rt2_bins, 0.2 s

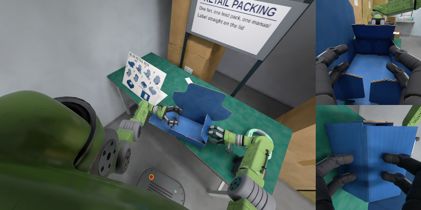R 483 -128 89, 1 88 -48, 1 48 88, 47, tips 19 -31 131, 18 31 130, -18 31 130, -18 -31 130. L 504 79 106, 9 -100 0, -100 -9 -1, 74, tips 18 45 147, 18 -45 147, -18 -46 146, -18 45 147. Base. Camera 93 30 793, 52 26 -81, 44 -90 0

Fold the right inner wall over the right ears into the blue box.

0 127 135 125 91 129 129 161 128 128 128 128 128 128 128 128 128 128 128 128 128 128 128 128 128 128 103 128 128 128 128 128 128 128 128 128 128 129 128 128 128 128
